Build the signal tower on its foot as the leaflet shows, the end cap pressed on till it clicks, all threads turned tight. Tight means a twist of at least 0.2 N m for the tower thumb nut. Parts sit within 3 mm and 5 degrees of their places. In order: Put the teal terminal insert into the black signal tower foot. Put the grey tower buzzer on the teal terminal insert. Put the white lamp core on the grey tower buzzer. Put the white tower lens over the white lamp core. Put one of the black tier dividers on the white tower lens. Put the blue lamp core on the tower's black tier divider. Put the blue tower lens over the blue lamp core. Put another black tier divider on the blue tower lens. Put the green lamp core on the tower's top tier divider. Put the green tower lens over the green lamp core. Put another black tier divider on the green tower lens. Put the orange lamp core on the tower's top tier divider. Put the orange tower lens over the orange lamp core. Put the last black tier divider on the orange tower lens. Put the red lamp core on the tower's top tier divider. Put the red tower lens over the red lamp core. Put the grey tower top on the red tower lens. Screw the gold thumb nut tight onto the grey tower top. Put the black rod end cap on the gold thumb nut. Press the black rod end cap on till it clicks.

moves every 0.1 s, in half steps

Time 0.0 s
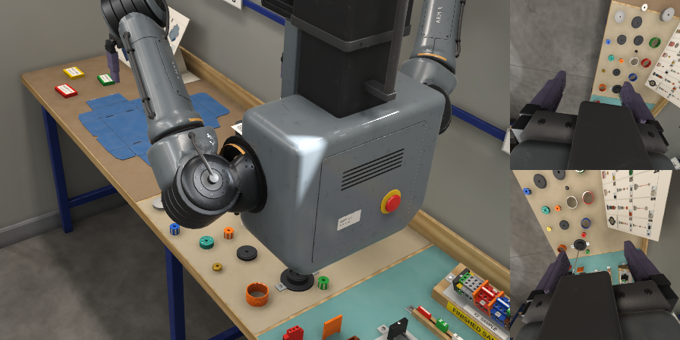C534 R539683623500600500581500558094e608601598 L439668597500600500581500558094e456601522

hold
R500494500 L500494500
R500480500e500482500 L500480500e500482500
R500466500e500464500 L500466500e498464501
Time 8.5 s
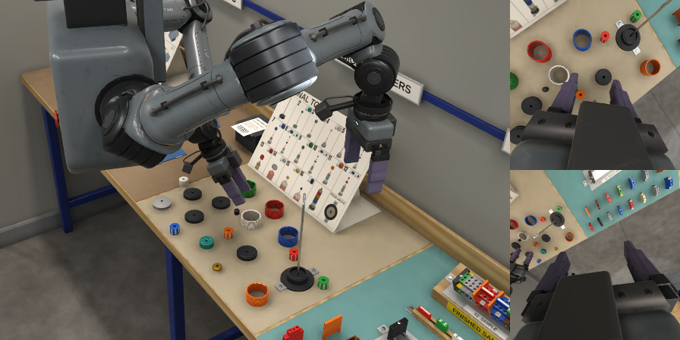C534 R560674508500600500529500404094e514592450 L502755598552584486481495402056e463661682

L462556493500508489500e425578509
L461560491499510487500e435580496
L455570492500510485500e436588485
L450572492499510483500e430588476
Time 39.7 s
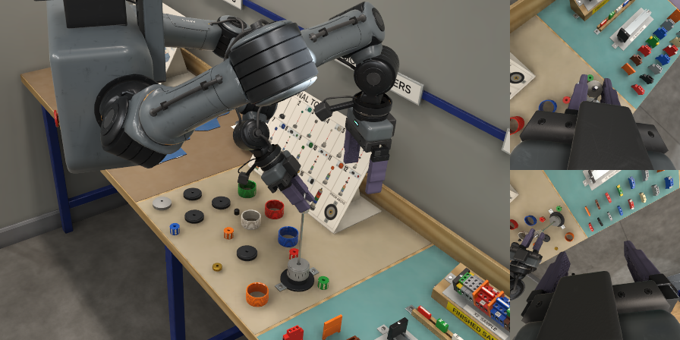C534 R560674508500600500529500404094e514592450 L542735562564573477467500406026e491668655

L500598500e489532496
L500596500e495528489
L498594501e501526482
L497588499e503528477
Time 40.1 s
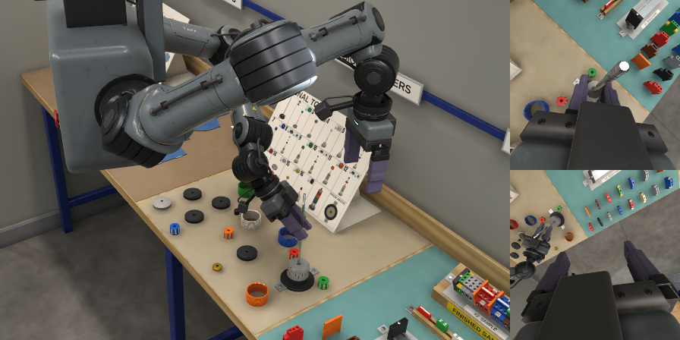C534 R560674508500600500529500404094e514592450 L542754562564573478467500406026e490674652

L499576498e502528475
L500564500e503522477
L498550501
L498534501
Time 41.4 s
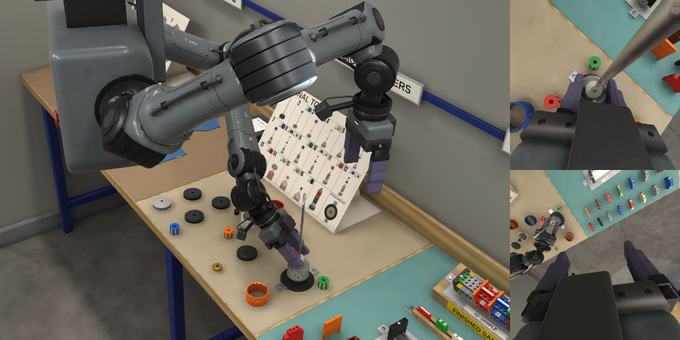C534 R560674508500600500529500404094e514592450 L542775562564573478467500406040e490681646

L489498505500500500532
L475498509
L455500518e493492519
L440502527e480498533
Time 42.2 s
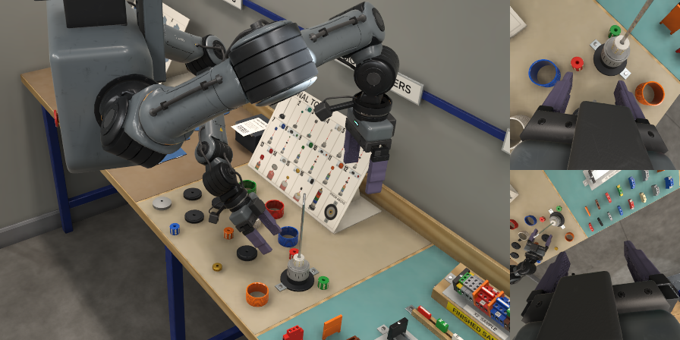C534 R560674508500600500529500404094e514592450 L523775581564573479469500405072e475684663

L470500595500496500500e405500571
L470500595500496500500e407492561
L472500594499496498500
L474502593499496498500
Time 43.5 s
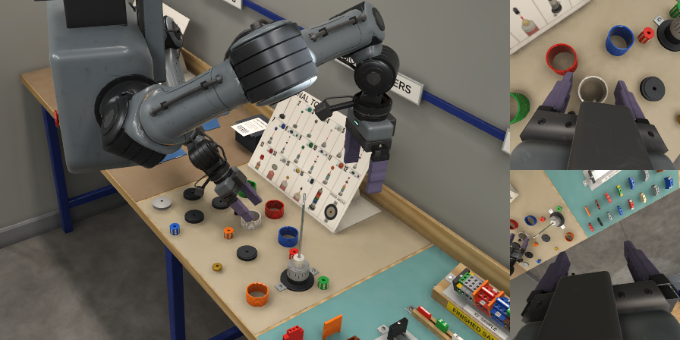C534 R560674508500600500529500404094e514592450 L512781619566573483475500403072e441679684

L497508499
L497516499
L497522499
L499526498
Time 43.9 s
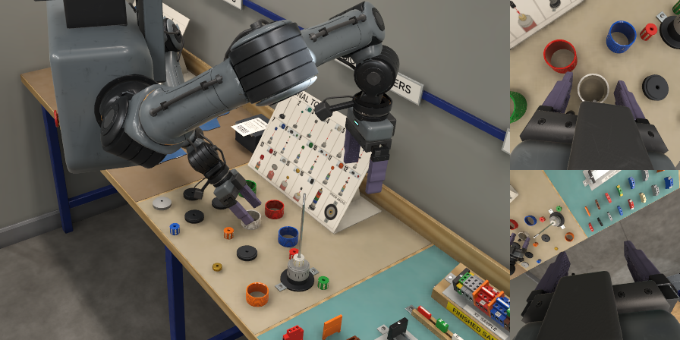C534 R560674508500600500529500404094e514592450 L511783619566573483475500403072e442681683

L499522498
L500514500500500500478
L500506500
L501504502
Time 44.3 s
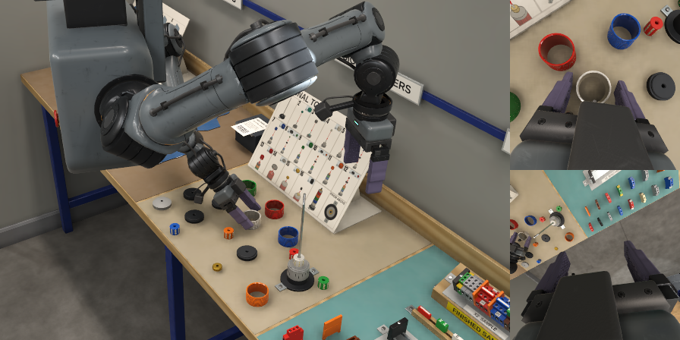C534 R560674508500600500529500404094e514592450 L511788619566573483475500403072e443683681

hold
L500500500
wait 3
L500500500500500500495
hold
hold
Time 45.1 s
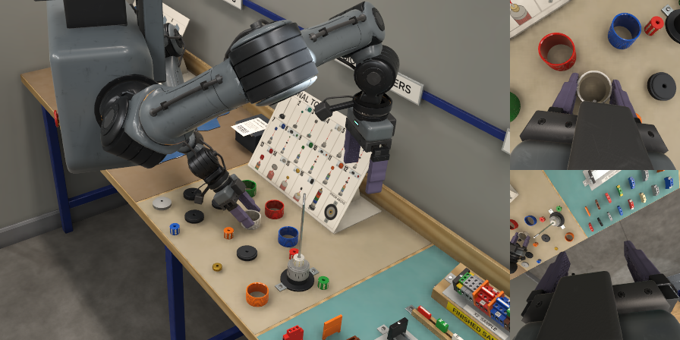C534 R560674508500600500529500404094e514592450 L511788619566573483475500403055e443683681

L500488500
L501472497
L505448496e494470516
L508428488e494460520
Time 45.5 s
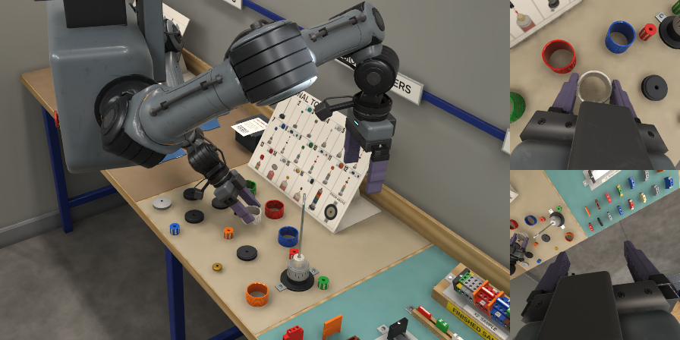C534 R560674508500600500529500404094e514592450 L511782618566573483475500403055e442680683

L516418471e500466515
L524416456500502500500e510474508
L531416447500504500500e521478504
L533416446500504500500e530480499
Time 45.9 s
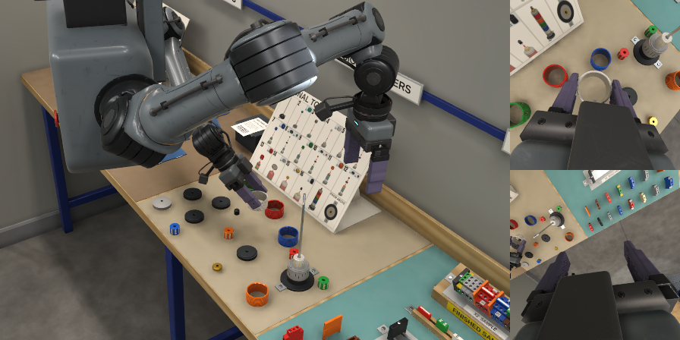C534 R560674508500600500529500404094e514592450 L515765611566573482474500403055e444673686

L532418444e537480499
L532418444500504500500e545480493
L532418444e555476491
L530418445500502500500e566476481
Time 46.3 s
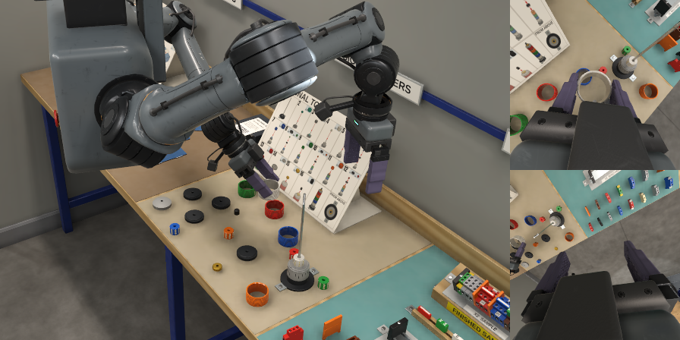C534 R560674508500600500529500404094e514592450 L522747599566573481471500404055e454668684

L530418445501504502500e578472474
L530418445e591468464
L531420447500502500500e593462454
L533424446500502500500e594456445
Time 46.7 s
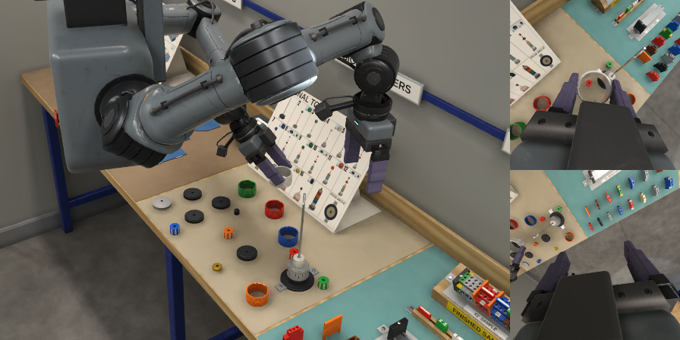C534 R560674508500600500529500404094e514592450 L529728587565573479469500405055e472661677

L532440444e589460438
L532458444501500502500
L531478442
L530494445500502500500
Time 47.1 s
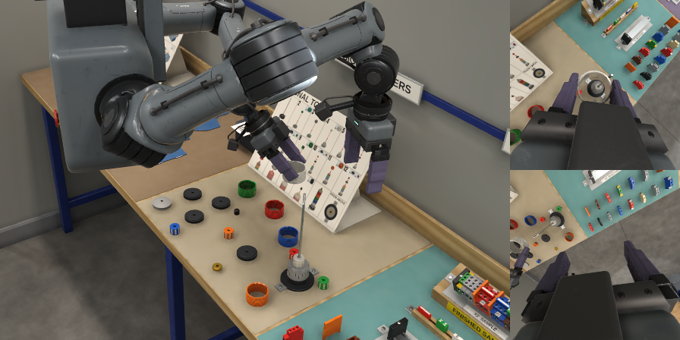C534 R560674508500600500529500404094e514592450 L536716573565573478468500405055e489655663

L526506451
L521512460
L516510471e519500469
L510506483e512498482
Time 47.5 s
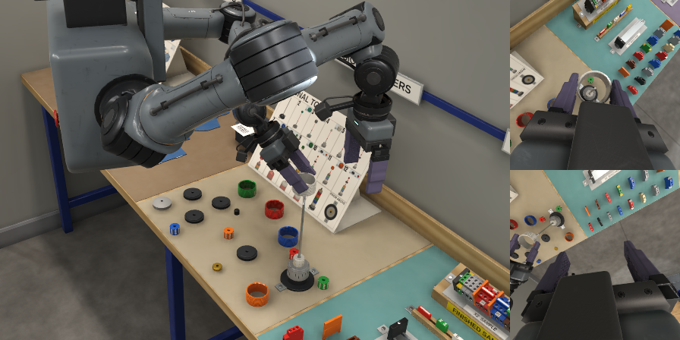C534 R560674508500600500529500404094e514592450 L541718563565573478467500406055e495656654

L505502491
hold
hold
hold
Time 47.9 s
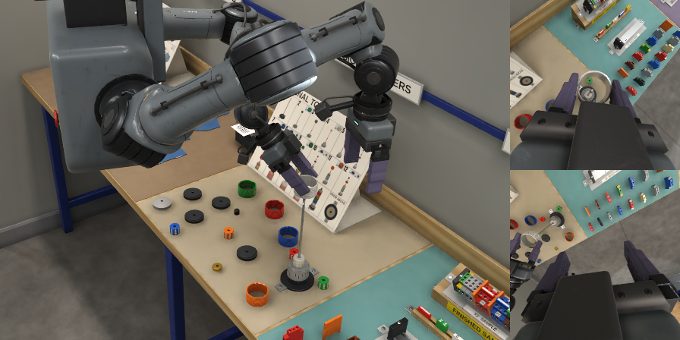C534 R560674508500600500529500404094e514592450 L542718562565573478467500406055e495657653

L500510500
L500526500
L501550502
L501572502e484538509
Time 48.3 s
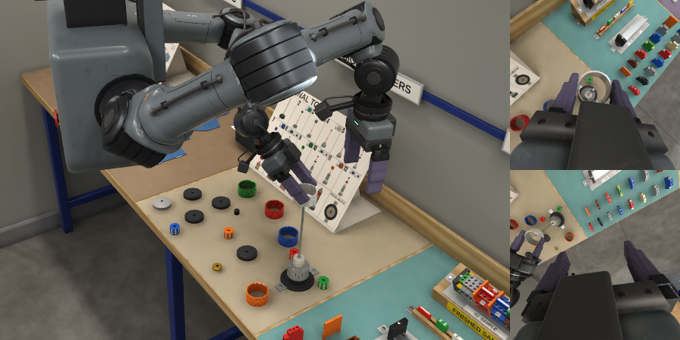C534 R560674508500600500529500404094e514592450 L542726562564573478467500406055e494661653

L498588501e484538507
L498596501e485538505
L498600501e490534498
L500600500e497530488
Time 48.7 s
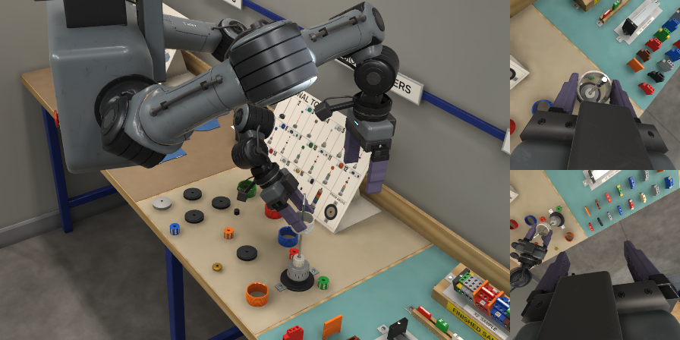C534 R560674508500600500529500404094e514592450 L542748562565573478468500405055e491669654

L499596498e502528479
L500592500e503528477
L498582501e502528475
L498568501e501526478
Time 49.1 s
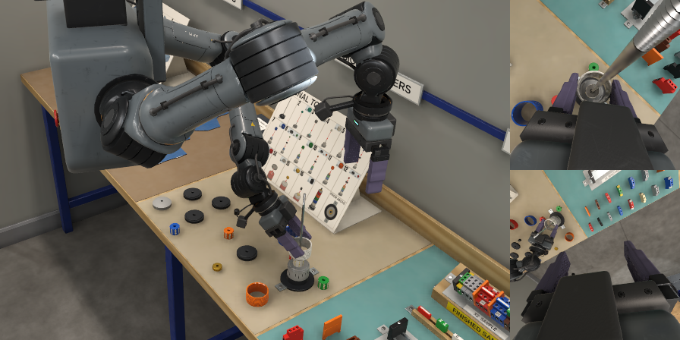C534 R560674508500600500529500404094e514592450 L542767562565573478467500405055e492675649

L499550498e501520482
L499538498e501516487
L500524500
L501514502500500500513
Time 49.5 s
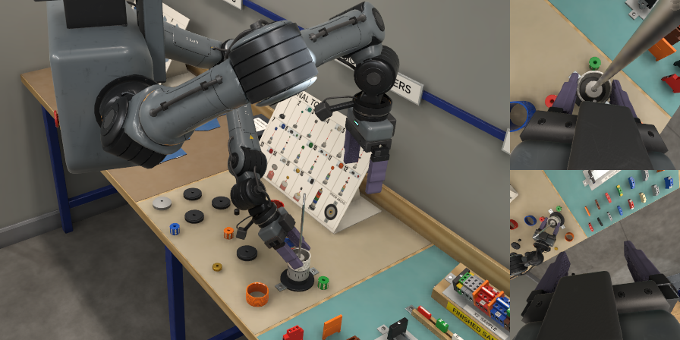C534 R560674508500600500529500404094e514592450 L542774562565573478467500405055e492679645

L500506500
L500504500
hold
hold
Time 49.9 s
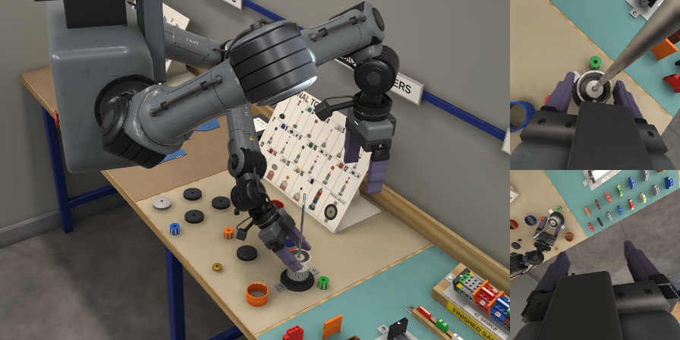C534 R560674508500600500529500404094e514592450 L542775562565573478467500406068e492680645

hold
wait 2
L486500504500500500504
L471500509
L448502521e476508530
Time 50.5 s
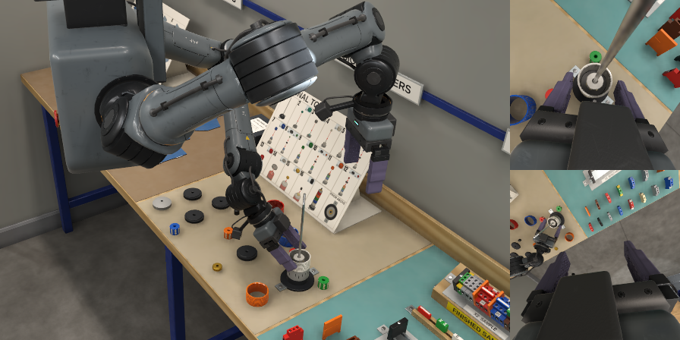C534 R560674508500600500529500404094e514592450 L538775564565573478467500406072e491680646

L429502532e458518547
L415508545e441526559
L415514556e428530563
L426520560e417532559
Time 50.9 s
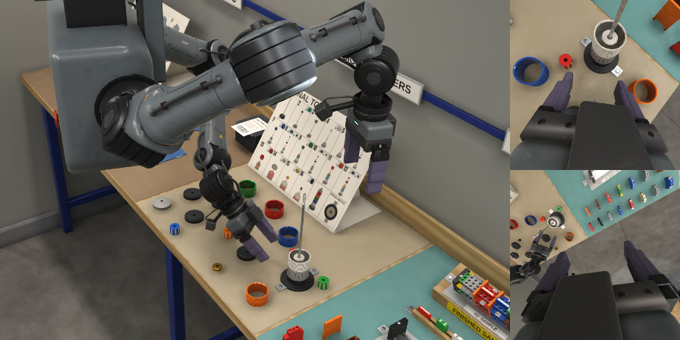C534 R560674508500600500529500404094e514592450 L520777575564573478467500405072e479685659

L438526558e414532552
L451530548e425530538
L465530533e444524521
L480524520e461518511
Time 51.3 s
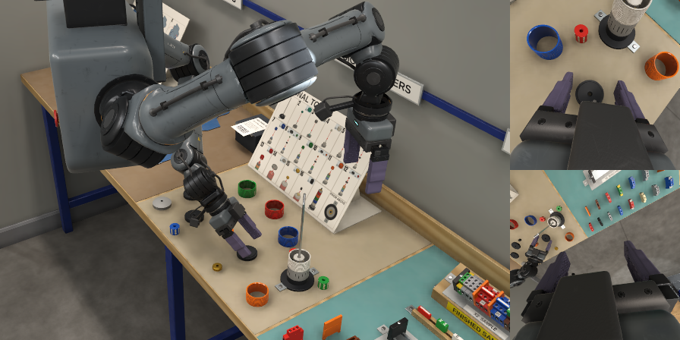C534 R560674508500600500529500404094e514592450 L510783584564573478467500405072e463691667

L492516510e476512504
L495508504e488506503
hold
hold
hold
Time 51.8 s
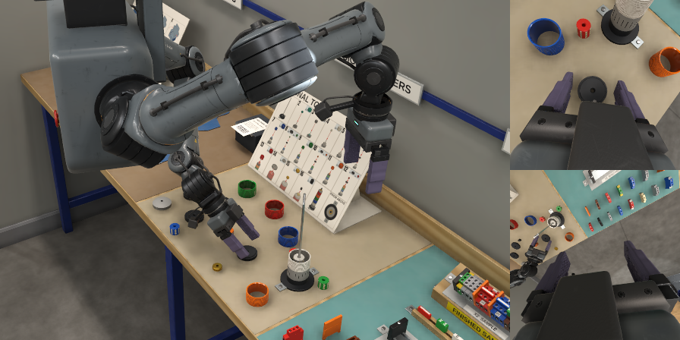C534 R560674508500600500529500404094e514592450 L509785585565573478467500405072e459693668

L500510500
L500520500e487514495
L499520498e480516496
L498516501500502500478e484512498
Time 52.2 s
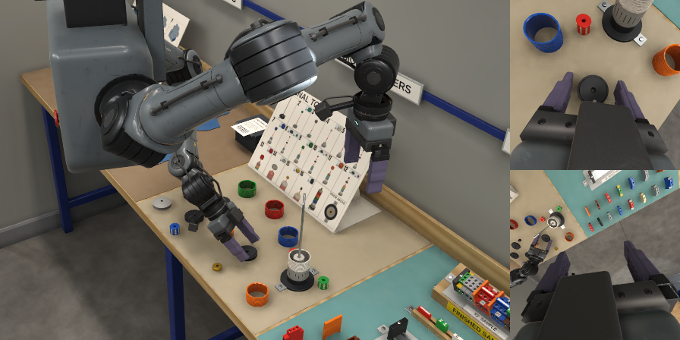C534 R560674508500600500529500404094e514592450 L509788585565573478467500405072e457696667

L500510500
hold
L500500500
hold
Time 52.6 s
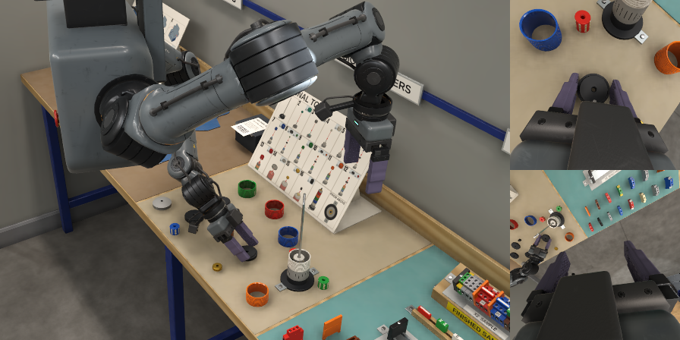C534 R560674508500600500529500404094e514592450 L509789585564573477467500406055e456697666

hold
hold
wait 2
L500490500
L499474498
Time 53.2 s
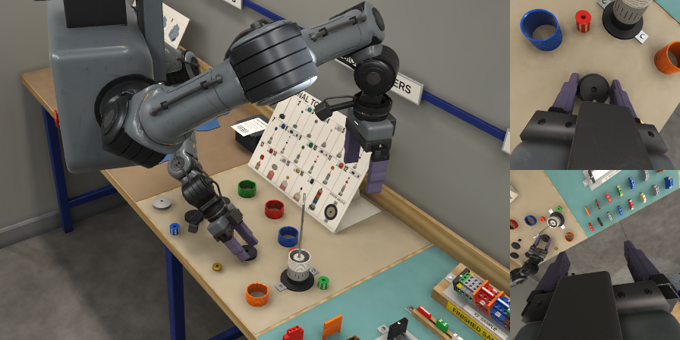C534 R560674508500600500529500404094e514592450 L509789585564573477467500406055e456696667

L504448498
L507426497
L516412491e509464525
L523406483e517462519
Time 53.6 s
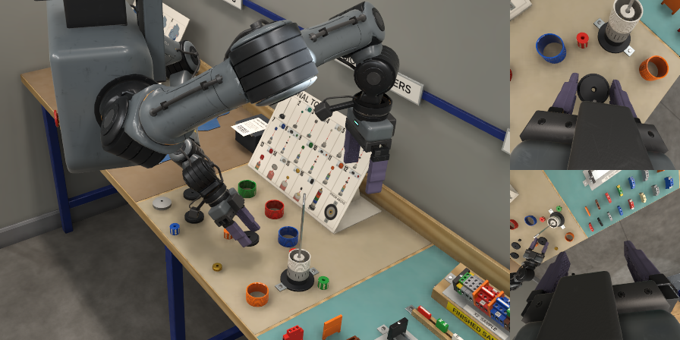C534 R560674508500600500529500404094e514592450 L510776584564573477467500406055e456690672

L529404481e518464516
L530406480e516468512
L530406480e517472508
L530406478499500503500e519478503
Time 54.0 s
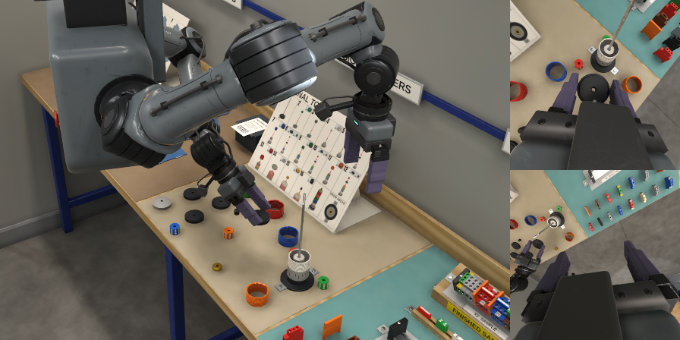C534 R560674508500600500529500404094e514592450 L517752579565573477467500406055e460683675

L527412481e524488494
L523420483e543486483
L523424483e574466469
L528420483e593448458
